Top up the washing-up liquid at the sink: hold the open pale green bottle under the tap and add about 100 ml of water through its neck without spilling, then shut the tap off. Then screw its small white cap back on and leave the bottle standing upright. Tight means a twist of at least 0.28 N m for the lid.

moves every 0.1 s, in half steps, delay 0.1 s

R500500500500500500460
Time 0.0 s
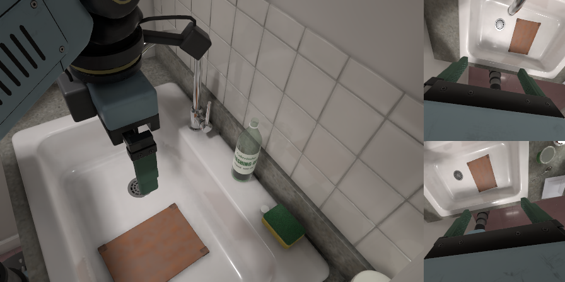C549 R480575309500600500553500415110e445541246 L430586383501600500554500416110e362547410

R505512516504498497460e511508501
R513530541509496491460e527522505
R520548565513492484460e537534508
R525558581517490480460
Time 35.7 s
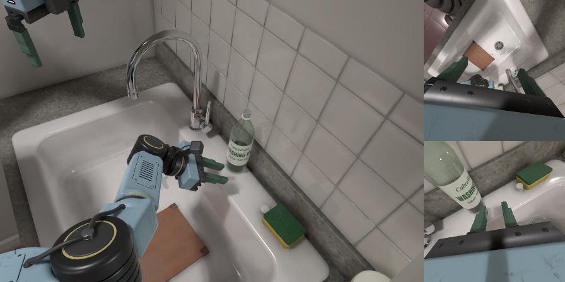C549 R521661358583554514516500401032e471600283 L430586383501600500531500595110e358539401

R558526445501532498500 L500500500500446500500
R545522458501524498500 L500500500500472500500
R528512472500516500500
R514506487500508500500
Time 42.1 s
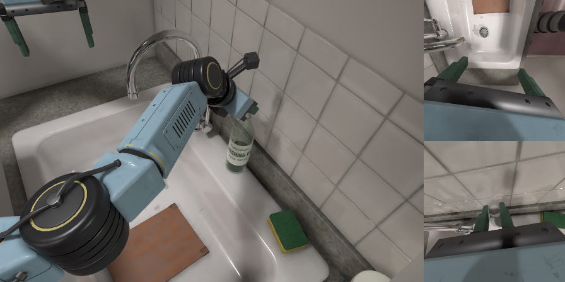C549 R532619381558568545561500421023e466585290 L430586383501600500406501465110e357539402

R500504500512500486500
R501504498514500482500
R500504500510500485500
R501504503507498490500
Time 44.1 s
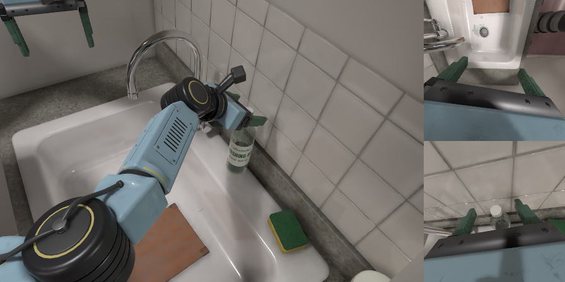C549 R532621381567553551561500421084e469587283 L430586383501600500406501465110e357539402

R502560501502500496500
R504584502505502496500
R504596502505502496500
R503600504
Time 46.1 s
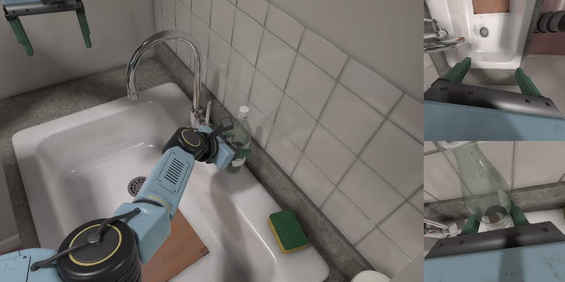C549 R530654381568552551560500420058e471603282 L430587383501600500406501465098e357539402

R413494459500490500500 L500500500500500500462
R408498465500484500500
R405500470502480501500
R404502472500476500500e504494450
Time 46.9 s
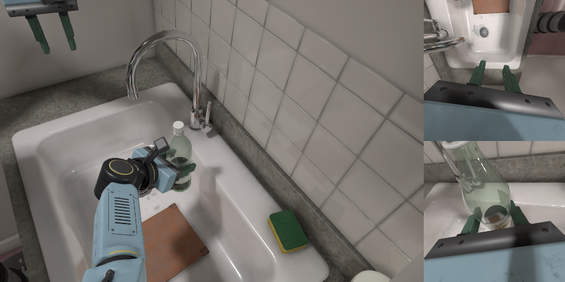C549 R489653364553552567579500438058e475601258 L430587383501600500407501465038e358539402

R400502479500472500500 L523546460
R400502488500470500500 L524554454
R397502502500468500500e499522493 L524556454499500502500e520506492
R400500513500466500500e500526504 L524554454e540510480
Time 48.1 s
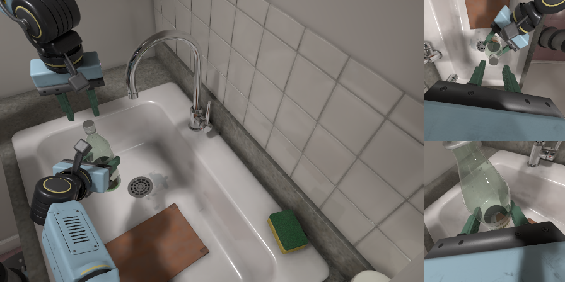C549 R442654365511552585599500487058e474608257 L442611362500600500407500464038e375543393

L500500500
L500504500
L502522501
L502540501
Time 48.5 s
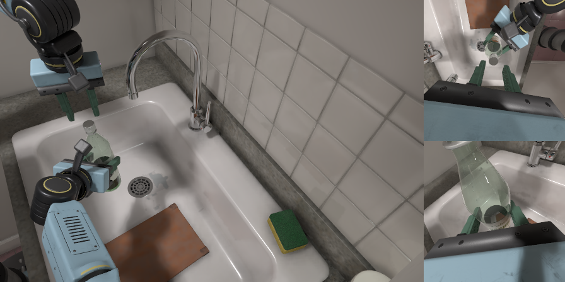C549 R442654365511552585599500487058e474608257 L442611362500600500407500464038e375543393

L500544500
L500534500
L500518500
L500506500
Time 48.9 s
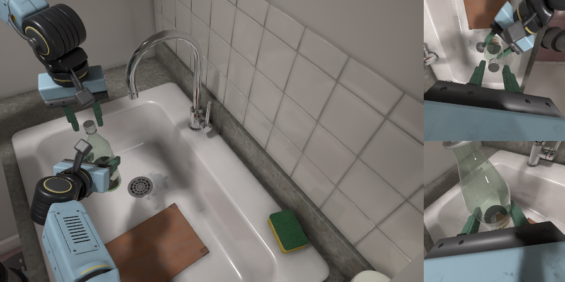C549 R442654365511552585599500487058e474608257 L442620362500600500406500465038e377545394

hold
hold
L500500500499500502462
hold
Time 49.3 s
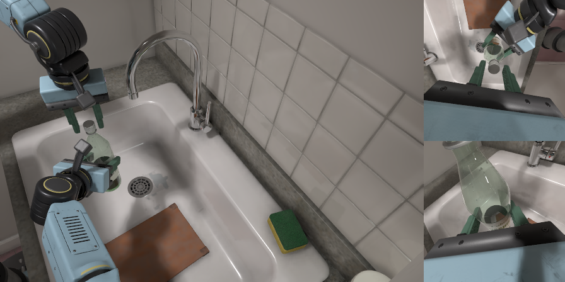C549 R442654365511552585599500487058e474608257 L442621362500600500407500464038e378545394

R500500500
hold
hold
hold
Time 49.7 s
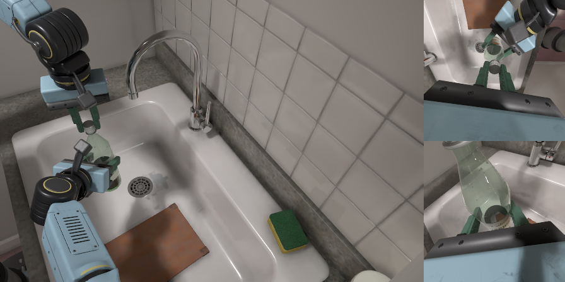C549 R442654365511552585599500487058e474608257 L442621362500600500407499465023e378546394

L500500500500512500500
L498500499500534500500
L498502499500558500500
L498504499500578500500
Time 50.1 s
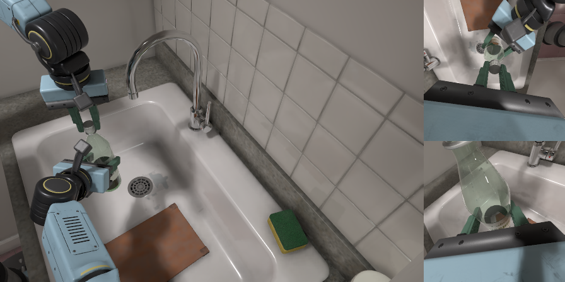C549 R442654365511552585599500487058e474608257 L442621362500600500403500476023e378547395

L500504500500588500500
L500504500499592502500
L498504499499592502500
L498502499497592501500
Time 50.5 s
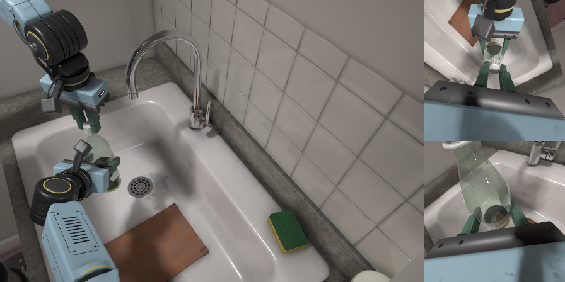C549 R442654365511552585599500487058e474609257 L442622362500600501408500538023e380552400

L498502499499592502500
L498504499499592502500
L498504499499592502500
L496504500501592503500
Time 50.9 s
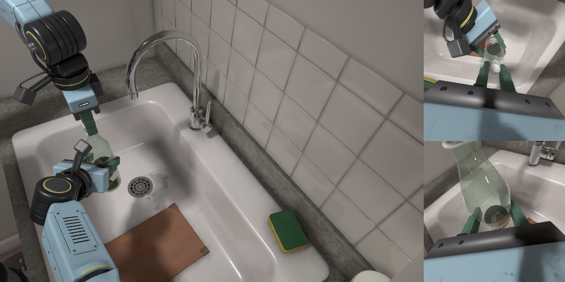C549 R442654365511552585599500487058e474609257 L443622362501600501454500589023e381558405

L496504500501592503500
L497504501500590504500
L497504501500590504500
L497504501501592503500
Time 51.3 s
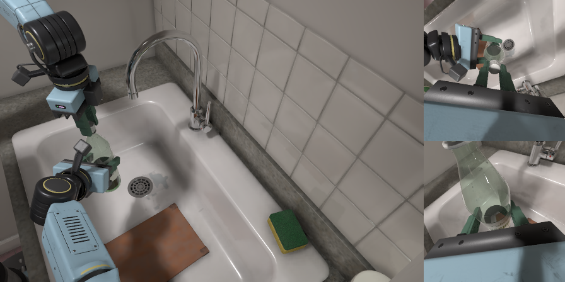C549 R442654365511552585599500487058e474609257 L442622362502600500513499599023e383564408

L497504501501592503500
L497504501501592503500
L497502501499592502500
L497502501499592502500
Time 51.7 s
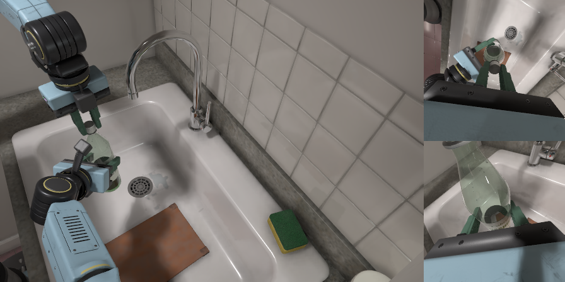C549 R442654365511552585599500487058e474608257 L442622362501600500574499568023e384569410

L497504501501592503500
L498504499501592503500
L498504499501592503500
L497504501501592503500
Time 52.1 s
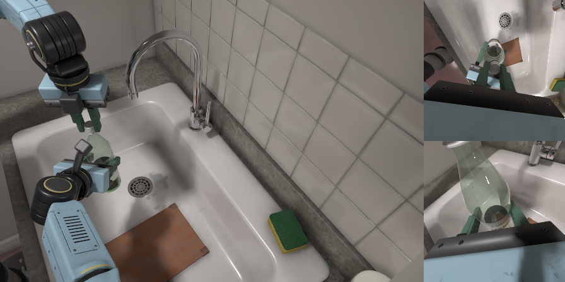C549 R442654365511552585599501487058e474608257 L442622362502600500600499504023e386574412

L497504501501592503500
L497504501501586503500
L497504501501576503500
L497504501503564504500
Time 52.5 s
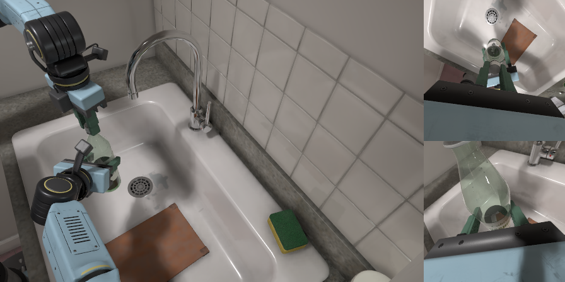C549 R442654365511552585599501487058e474609257 L442622362502600499575498434023e387578413

L497504501503552504500
L498502499503536504500
L498502499501518503500
hold
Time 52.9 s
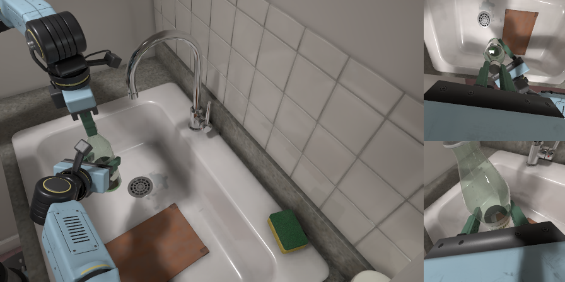C549 R442654365512552585599500485058e474609257 L442622362501600499545499411023e388580413

L497504501502504501500
hold
hold
L500502500501502503522
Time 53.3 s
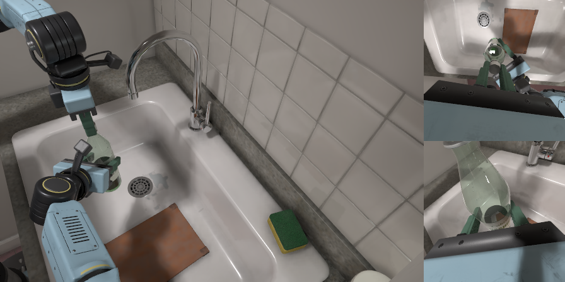C549 R442654365513552585599500485058e474609257 L442622362501600499543499410023e388581413

hold
L500502500502502501500
hold
L500486500
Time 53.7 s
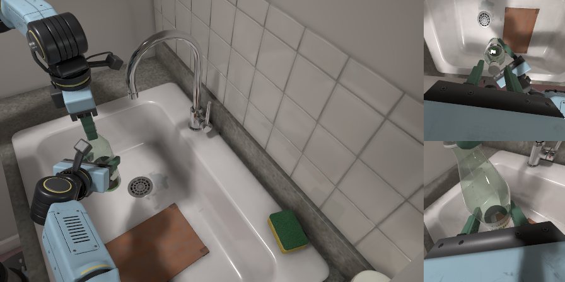C549 R442654365511552585599500487058e474608257 L442623362500600499542500409045e388581412

L500460500
R514498494500506500500 L491442500
R541498486500516500500 L474434498e483460498
R570498478500526500500 L467444498e472452501
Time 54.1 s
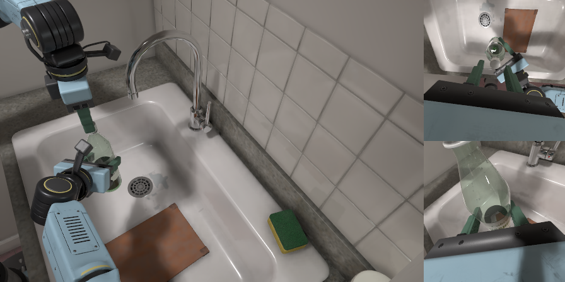C549 R442654365512552585599500486058e474608256 L442617362500600500542500409045e387577411

R591496473500534500500 L467462498e472460506
R604494478501536498500 L477482501e483480507
R612496489501536498500 L490494502
R613496501500534500500
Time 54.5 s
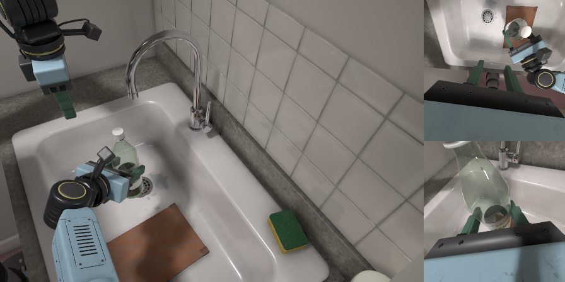C549 R462653360532552579593500463058e474608250 L435606362500600500542500409045e382569412

R612492511500532500500
R607490520500530500500
R606490522500528500500
R608490523501528498500
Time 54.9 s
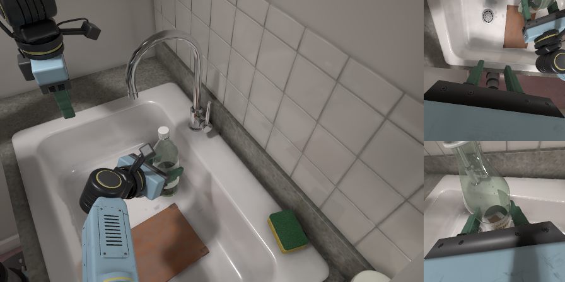C549 R484653361548552570582500443058e474608253 L435606362500600500542500409045e382569412

R606490522501528498500e501494550
R604492526500526500500e500492556
R601494531500522500500e497492562
R596498537500514500500e494500567
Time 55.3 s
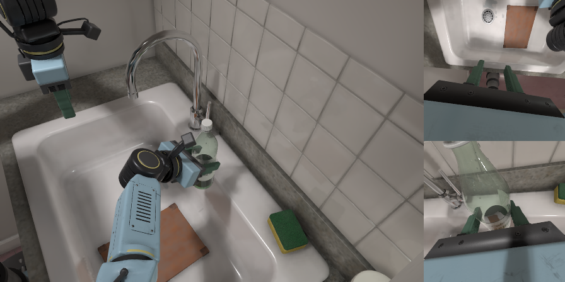C549 R511651367564552557567500426058e474606263 L435606362500600500542500409045e382569412

R586496543500506500500
R565506539
R541516529501500498500
R518518517
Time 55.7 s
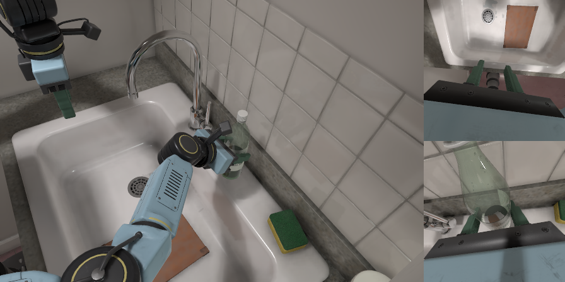C549 R529651375567552552561500421058e472607277 L435606362500600500542500409045e382569412

hold
hold
hold
hold
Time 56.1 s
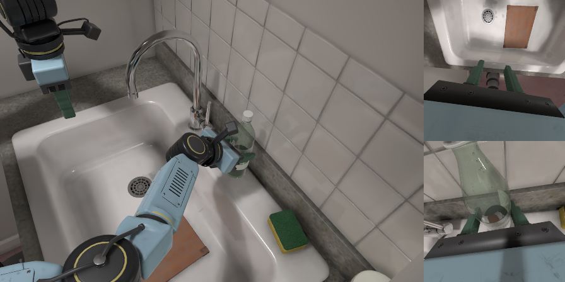C549 R532654378568552552561500421058e471609280 L435606362500600500542500409045e382569412

R500502500
R500504500
R499508502
R499508502
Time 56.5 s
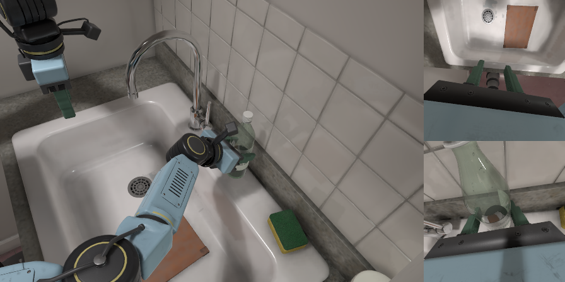C549 R533654378568552552561500421058e471609280 L435606362500600500542500409045e382569412

R498508499
R500498500
hold
hold
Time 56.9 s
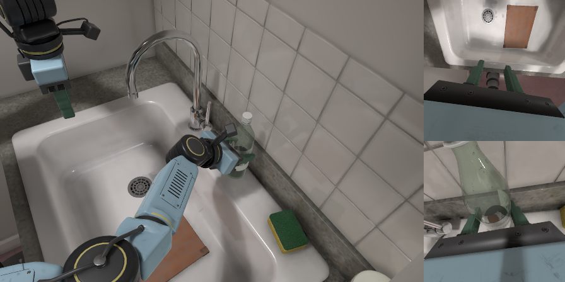C549 R533655378568551553561500421058e471610280 L435606362500600500542500409045e382569412

hold
hold
hold
R500500500500500500528
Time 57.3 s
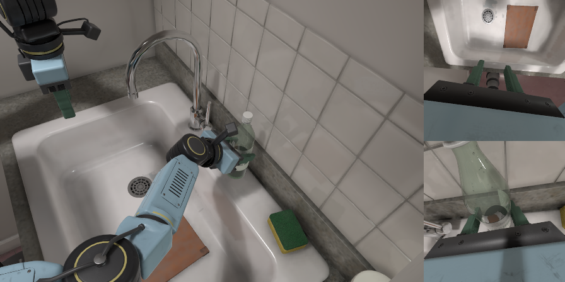C549 R533655378568552552561500421058e471609280 L435606362500600500542500409045e382569412

hold
hold
hold
R493500496
